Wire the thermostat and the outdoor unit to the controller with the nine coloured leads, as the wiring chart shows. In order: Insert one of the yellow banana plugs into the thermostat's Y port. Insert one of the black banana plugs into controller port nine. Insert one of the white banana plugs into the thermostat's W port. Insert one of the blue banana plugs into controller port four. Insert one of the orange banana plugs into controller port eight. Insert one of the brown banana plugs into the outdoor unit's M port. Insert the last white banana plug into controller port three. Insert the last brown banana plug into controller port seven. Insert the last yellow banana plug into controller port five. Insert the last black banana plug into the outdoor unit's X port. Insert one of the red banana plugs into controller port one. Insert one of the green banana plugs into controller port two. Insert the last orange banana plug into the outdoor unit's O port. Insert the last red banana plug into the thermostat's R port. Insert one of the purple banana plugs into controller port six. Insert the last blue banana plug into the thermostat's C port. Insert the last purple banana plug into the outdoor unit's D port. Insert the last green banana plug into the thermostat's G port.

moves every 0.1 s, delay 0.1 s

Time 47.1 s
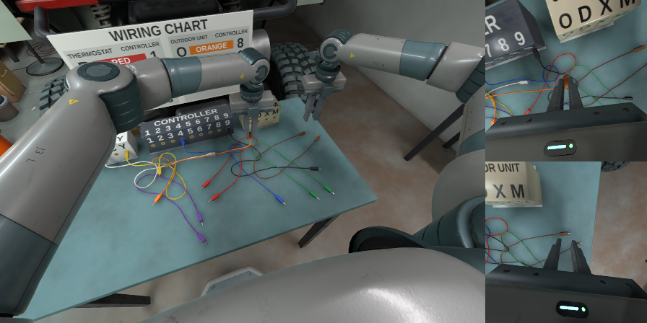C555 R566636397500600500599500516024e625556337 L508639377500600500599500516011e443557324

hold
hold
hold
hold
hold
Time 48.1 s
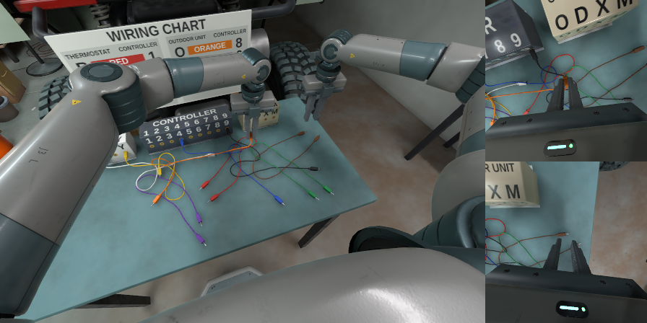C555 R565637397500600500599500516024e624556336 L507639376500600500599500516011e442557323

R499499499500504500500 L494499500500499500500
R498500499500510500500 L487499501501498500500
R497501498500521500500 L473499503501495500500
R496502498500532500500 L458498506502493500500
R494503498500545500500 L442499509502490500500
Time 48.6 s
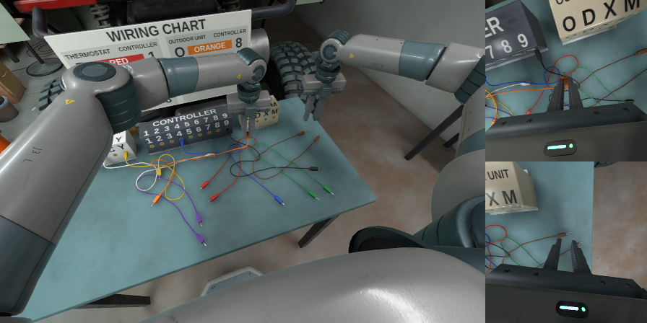C555 R565637397500600500600500499024e623557336 L501639377500600501598500520011e436556323

R493504498500554500500 L433502512502489500500
R492505498500560500500 L437512514501490501500
R493505498500562500500 L450521514501493501500
R494505498500558500500e495502504 L468525511501495501500
R495505498500550500500 L483523508
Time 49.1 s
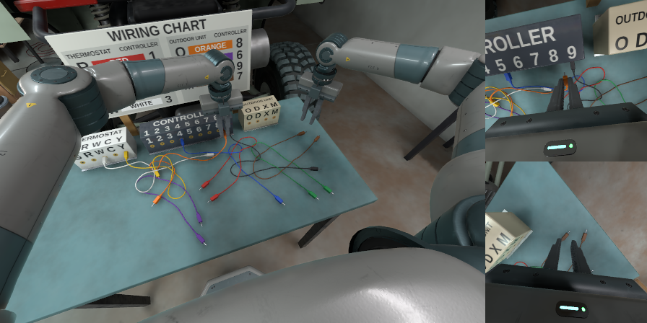C555 R563639397500600500573500432024e623559337 L481644383499600502595500531011e423558321

R496503498500539500500 L492516504
R496501498500528500500 L496510502
R497500498500518499500
R498500498500510499500
L499500499
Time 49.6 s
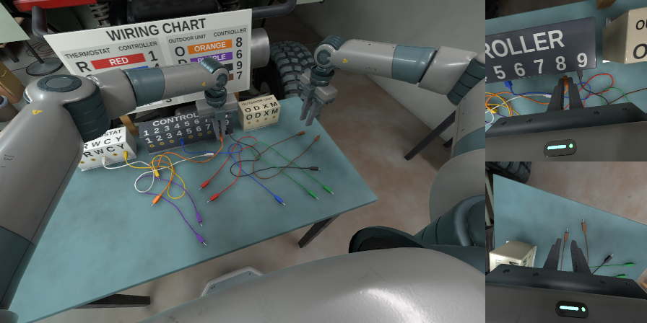C555 R561640396500600500542500409024e622558338 L479648384499600503595500532011e423561321

R499499499501502500500
hold
hold
hold
L499498501
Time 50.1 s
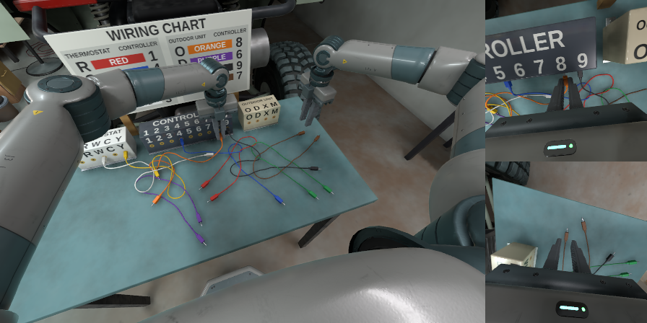C555 R561640396500600500541500409024e622558338 L478649384499600503595500532011e423561321

L498498504
L497498507
L496499510
L494499513501501500500
R500500498 L493498517503500501500
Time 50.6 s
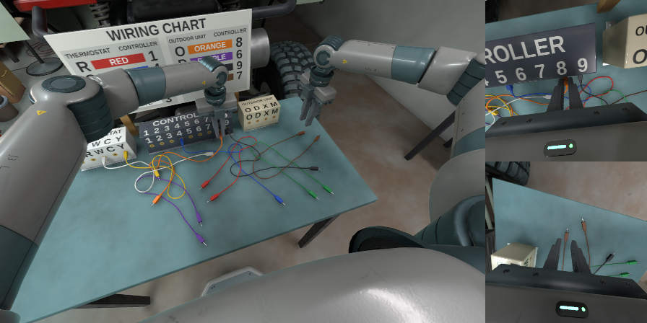C555 R561640397500600500541500409024e622558338 L478648386499600502595501532011e425562322

R499506499500501500500 L491496524506500501500
R498516500 L489496528508500502500
R498531501499502500500 L489495528
R498542500499502500500 L492495517
R499541499500502500500 L494495508503500501500
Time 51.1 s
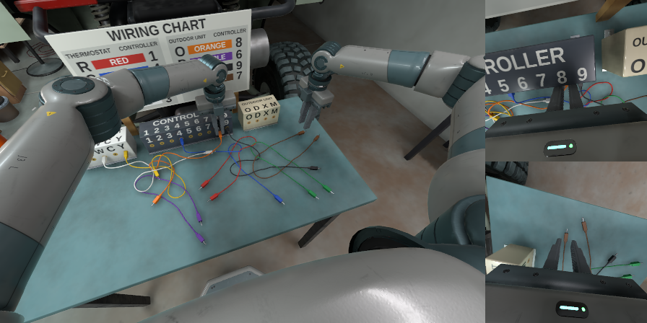C555 R561647397500600500539500408024e620562339 L477649391498600504595501531011e428562323

R500534499 L495496505503500500500
R499521500 L497496502502500500500
R498511500 L497497499501500500500
R499504499 L498497499
hold
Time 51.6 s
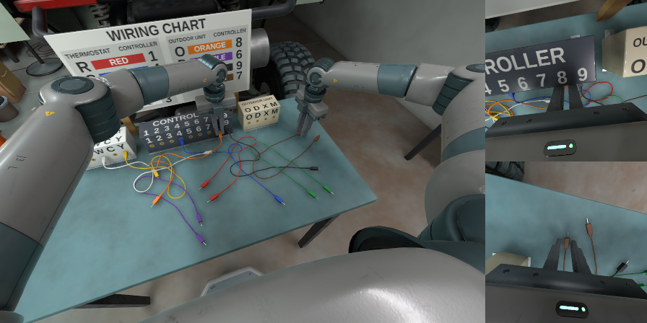C555 R561657396500600500538500408024e619565339 L477649390499600503595500531011e427562322

hold
R500498498500500500475
hold
R499498499
hold
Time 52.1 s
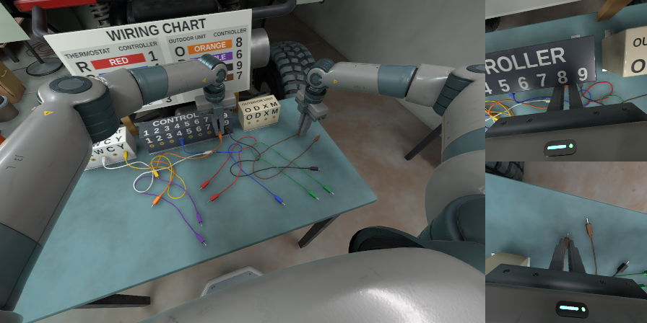C555 R561657396500600500538500408010e619565339 L477648390498600504595500531011e426562322

hold
hold
L498498499500500500500
L499498498499500499511
hold
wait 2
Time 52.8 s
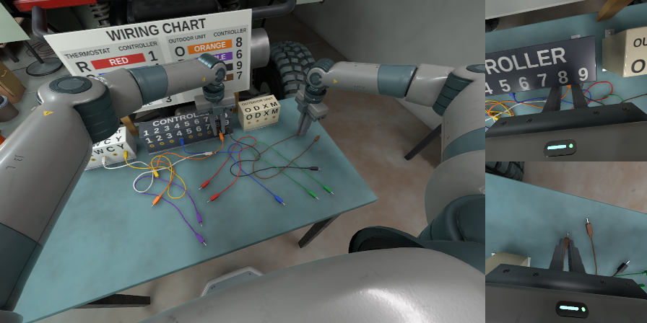C555 R561657396500600500538500408010e619565339 L477648390499600503595500531022e426562321

L500499497
L501499492
L503500486501500501500
L505501480
L507501477500500500500
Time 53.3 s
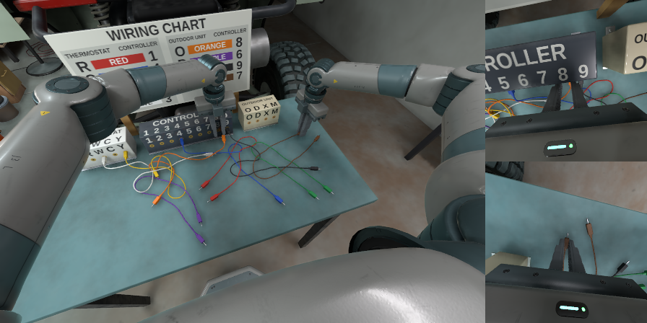C555 R561657396500600500538500408010e619565339 L477649387499600503595500531022e424561321

L506501480
L504500485
hold
hold
L500499497
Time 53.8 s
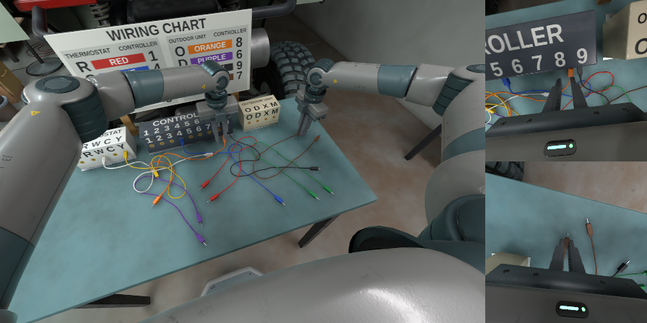C555 R561657396500600500538500408010e619565339 L479649382499600503595500531022e422561321

hold
L500499498500500500478
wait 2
L499499498
L499499499
L498499501
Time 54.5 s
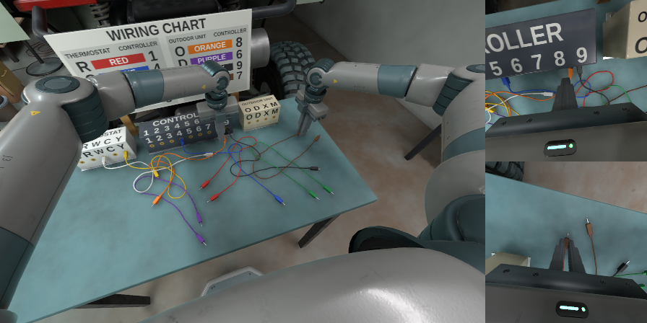C555 R561657396500600500538500408010e619565339 L479649382499600503595500531000e422561321

L497499505
L497498508502500500500
L496498510503500501500
L496497510504500501500
L496498509
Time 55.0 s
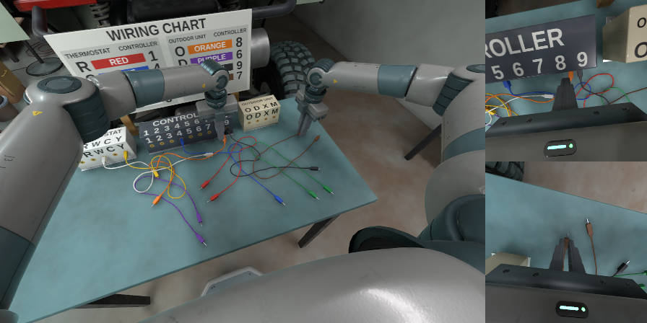C555 R561657396500600500538500408010e619565339 L478649385498600504595500531000e423561321

L496498506503500501500
L497498504
L498497502
L499495500
L499495499
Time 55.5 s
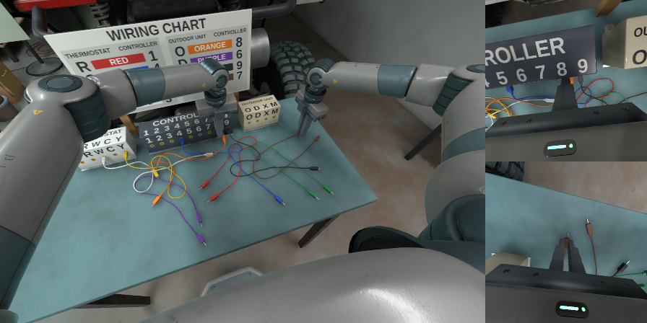C555 R561657396500600500538500408010e619565339 L477649387497600507595500531000e423561321

L500495498
hold
L500499497
L501502494498500499500
L502503491
